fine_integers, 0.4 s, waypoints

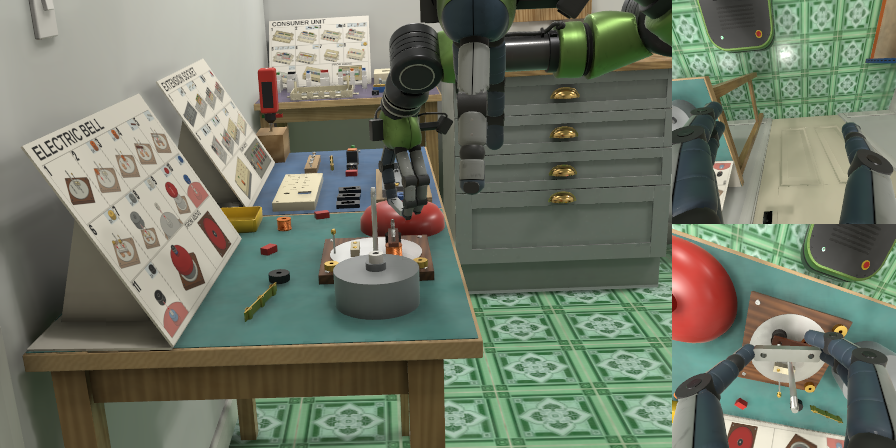R 455 -285 912, -1 2 -100, -37 93 2, 60, tips 0 -40 145, 12 30 145, -12 45 147. L 410 290 1115, 0 0 -100, 17 98 0, 126, tips 0 75 145, 12 -74 147, -12 -74 147. Base. Camera 489 917 1255, 6 -95 -30, -100 -4 -6
45549,-28527,91173,5828,-30827,-259,6031,0,-3968,14497,1151,3029,14522,-1152,4517,14661,41044,28976,111463,2740,31288,60,12610,0,7518,14543,1151,-7408,14653,-1151,-7408,14653,0,0,0

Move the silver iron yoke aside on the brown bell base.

44159,-31548,89422,11074,-29361,-120,4658,0,-3557,14496,1152,3409,14635,-1152,3447,14656,41059,28973,111464,2740,31286,63,12610,0,7520,14542,1151,-7410,14652,-1151,-7410,14652,-13,3,-2
